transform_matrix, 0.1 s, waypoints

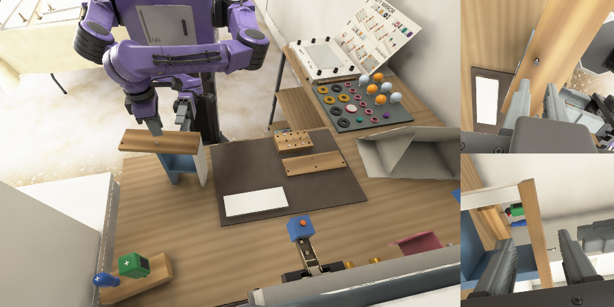R 477 84 238, 100 -1 0, 0 0 100, 50. L 552 42 317, 0 0 -100, -97 -23 0, 20. Base. Camera 953 288 799, -56 -5 -83, -6 100 -2
right matrix: 0.009 -0.003 1.000 0.477 1.000 -0.001 -0.009 0.084 0.001 1.000 0.003 0.238; gripper: 0.050
left matrix: 0.234 -0.972 0.003 0.552 -0.972 -0.234 0.001 0.042 0.000 -0.003 -1.000 0.317; gripper: 0.020
base: 0.000 0.000 0.000

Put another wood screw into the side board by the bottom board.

right matrix: 0.005 0.004 1.000 0.477 1.000 -0.003 -0.005 0.085 0.003 1.000 -0.004 0.239
left matrix: 0.226 -0.974 0.000 0.523 -0.974 -0.226 0.002 0.100 -0.002 -0.001 -1.000 0.322
